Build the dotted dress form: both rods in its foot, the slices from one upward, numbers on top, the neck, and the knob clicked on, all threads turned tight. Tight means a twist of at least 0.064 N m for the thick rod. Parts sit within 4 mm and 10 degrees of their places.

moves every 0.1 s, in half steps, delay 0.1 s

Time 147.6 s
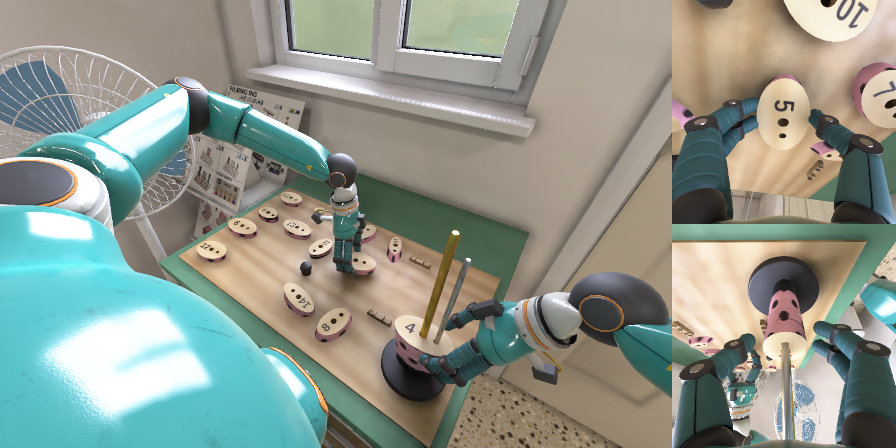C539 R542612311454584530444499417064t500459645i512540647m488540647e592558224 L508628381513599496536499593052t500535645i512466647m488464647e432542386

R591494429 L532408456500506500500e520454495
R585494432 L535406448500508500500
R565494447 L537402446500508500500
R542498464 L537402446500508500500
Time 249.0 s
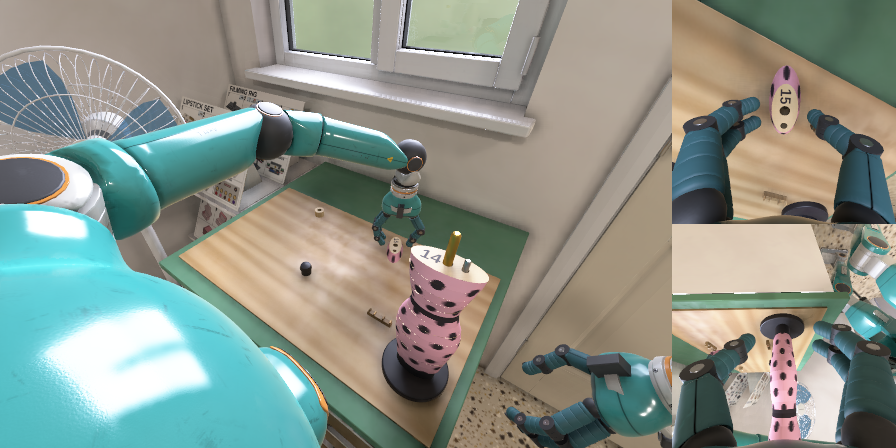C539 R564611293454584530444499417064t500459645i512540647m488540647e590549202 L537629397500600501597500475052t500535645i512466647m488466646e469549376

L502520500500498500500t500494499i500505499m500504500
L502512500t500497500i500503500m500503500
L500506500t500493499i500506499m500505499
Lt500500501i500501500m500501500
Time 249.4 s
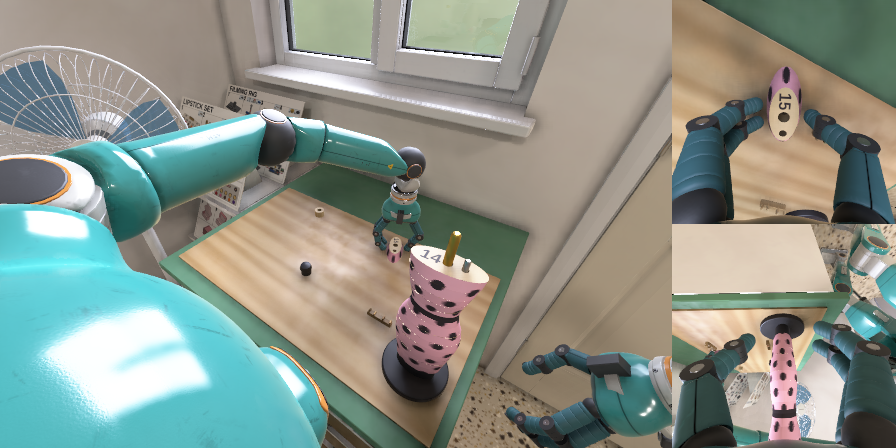C539 R564611293454584530444499417064t500459645i512540647m488540647e590549202 L537633397500600501597500476044t500531645i512469646m488469646e470552375

hold
L500500500t500497501i500503501m500503501
Lt500495500i500504500m500504500
Lt500494500i500505500m500505500
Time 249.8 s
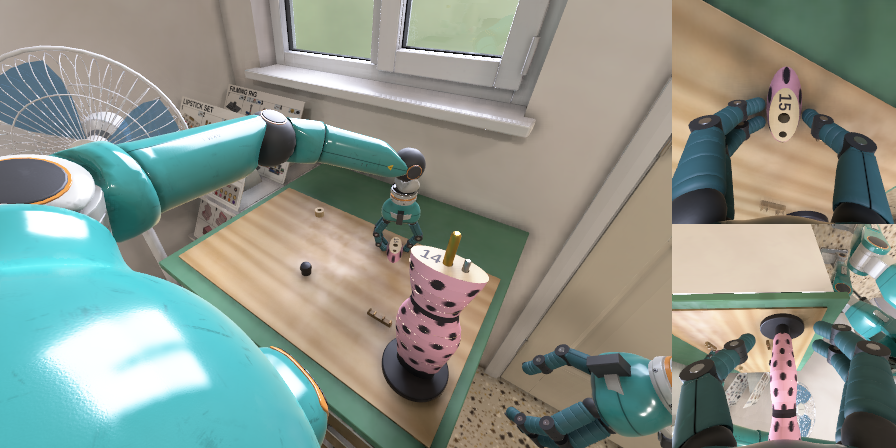C539 R564611293454584530444499417064t500459645i512540647m488540647e590549202 L537633397500600501597500476038t500528646i512472647m488472647e470552375

Lt500494500i500505500m500505500
Lt500499500i500501500m500501500
Lt500490496i500507498m500507498
Lt500481492i500514495m500514495
Lt500474488i500520493m500520493
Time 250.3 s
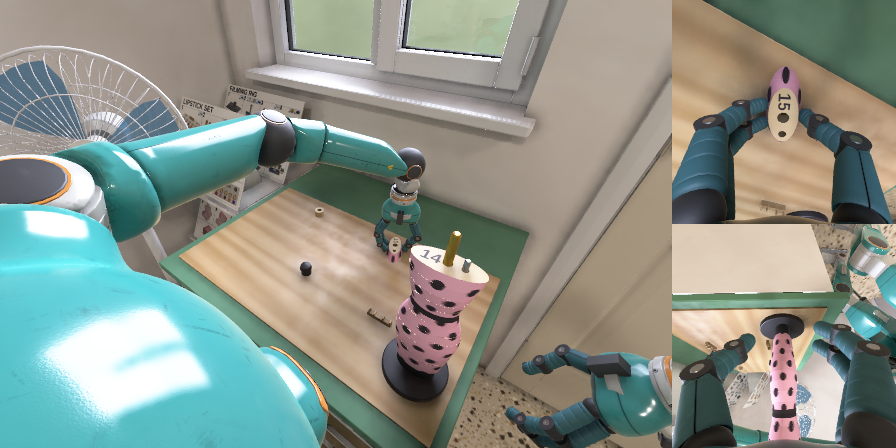C539 R564611293454584530444499417064t500459645i512540647m488540647e590549202 L537633397500600501597500476031t500523645i512476646m488475646e470552375

Lt500475489
Li500520493m500520493
Lt500476490
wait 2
L500486496
L499468490500496500500
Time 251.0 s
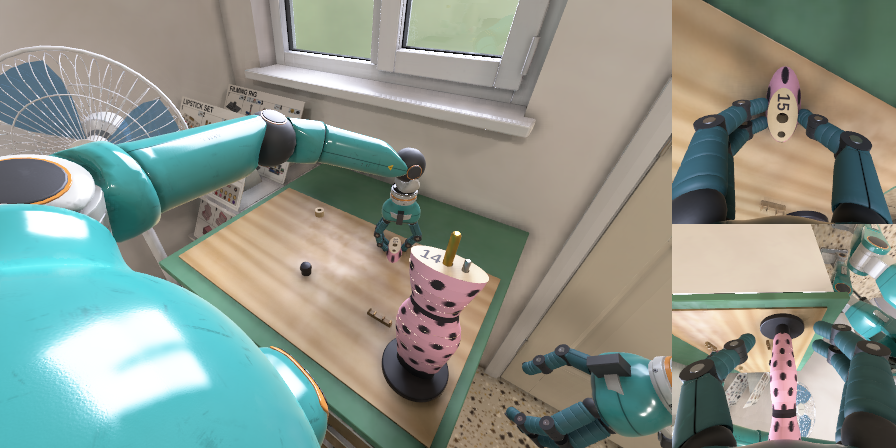C539 R564611293454584530444499417064t500459645i512540647m488540647e590549202 L537633397500600501597500476029t500522645i512476646m488476646e470552375

L499440476500486498500
L500420458498478500500
L499406442498472500500
L499404432498466500500
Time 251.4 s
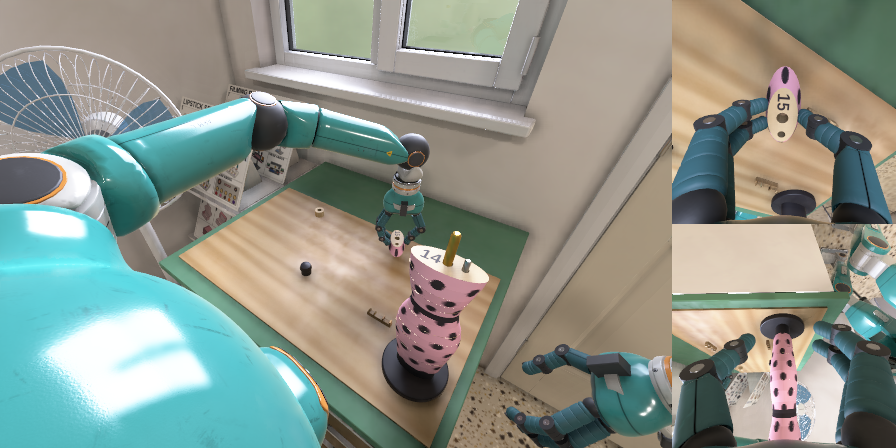C539 R564611293454583530444499417064t500459645i512540647m488540647e590549202 L537621391500600500599500485029t500522645i512476646m488476646e466544377

L496402428498464500500e486434503
L496404428498464502500e492432494
L496402428498462502500
L498402430498464500500
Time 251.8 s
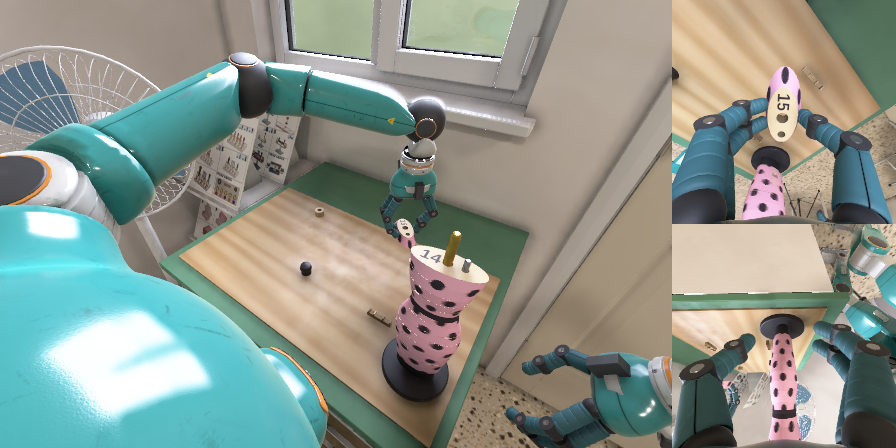C539 R564611293454583530444499417064t500459645i512540647m488540647e590549202 L536597374501600500599499515029t500522645i512476646m488476646e462526377

L496408430498464500500
L496402430498464500500
L496402430498464502500
L496404430498464502500
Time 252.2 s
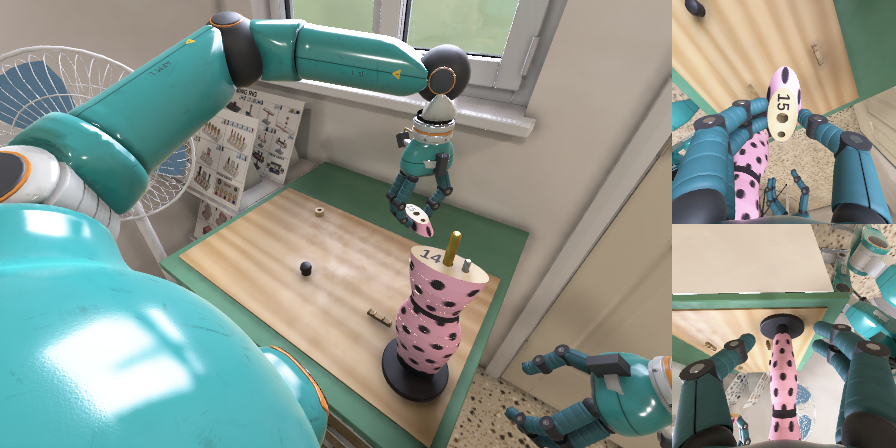C539 R564611293454583530444499417064t500459645i512540647m488540647e590549202 L536579360502600500592498538029t500522645i512476646m488476646e462517375

L498404428498464500500
L498408428498464500500e510442465
L498418420498464500500e512442461
L496436414498464502500
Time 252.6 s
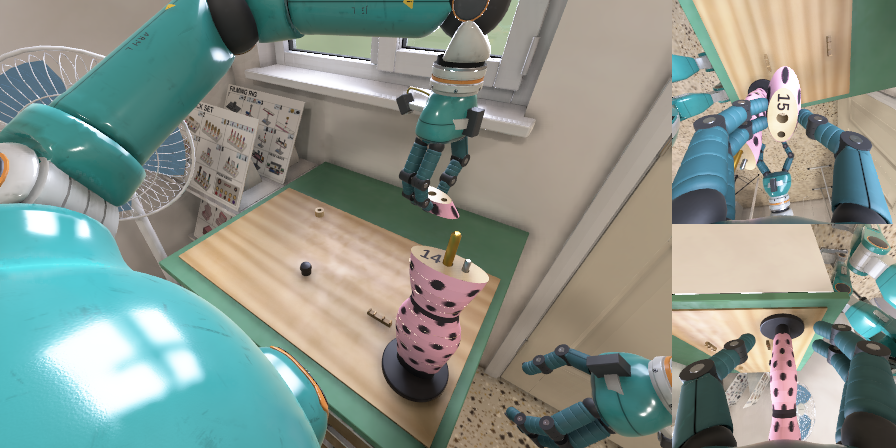C539 R564611293454583530444499417064t500459645i512540647m488540647e590549202 L535558344502600499578499562029t500522645i512476646m488476646e464505369

L495464408498468500500
L497490408498472500500
L498502428498480500500
L498502454500488500500
